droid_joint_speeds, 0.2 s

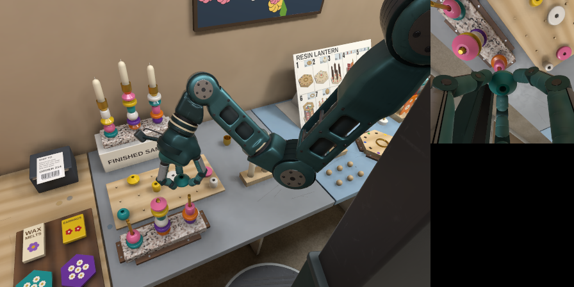R joints -67 12 119 36 -107 134, 162 352 198, 1 0 -100, 66 -75 1, 34, tips 0 -25 152, 22 13 152, -22 13 152. Torso joints 778. Base. Camera -283 315 730, 73 -7 -68, -7 -100 3

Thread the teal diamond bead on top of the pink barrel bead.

[-0.01, -0.04, 0.32, 0.18, -0.30, 0.06, 0.87, 0.000, 0.005, 0.000, -0.005, -0.005, -0.005, 0.000, -0.005, -0.005, 0.000, 0.000, 0.000, 0.00]
